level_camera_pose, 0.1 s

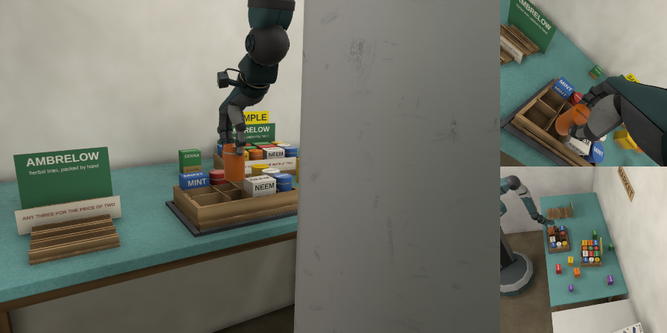R -39 155 776, -2 100 0, -46 -1 89, 41, tips 15 17 124, 22 72 126, 4 73 125. Base. Camera 322, 0 25 97, 100 0 0
R490539444498600500454499589041t500500500i500500500m500500500 B500500500

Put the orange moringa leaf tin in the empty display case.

R491545445498600501453498588026t500506499i500495499m500497499
